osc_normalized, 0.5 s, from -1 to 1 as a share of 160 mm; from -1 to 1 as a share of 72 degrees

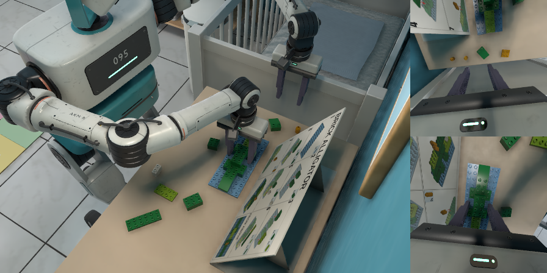R 441 120 45, 0 0 -100, -98 -18 0, 54. L 461 340 117, 0 0 -100, -98 -18 0, 54. Base. Camera 799 -419 977, -41 45 -79, 77 64 -4

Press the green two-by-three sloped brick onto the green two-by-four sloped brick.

[0.006, -0.121, 0.202, 0.000, 0.000, 0.000, 0.15, -0.033, -0.080, -0.096, 0.000, 0.000, 0.174, 0.15, 0.000, 0.000, 0.000]
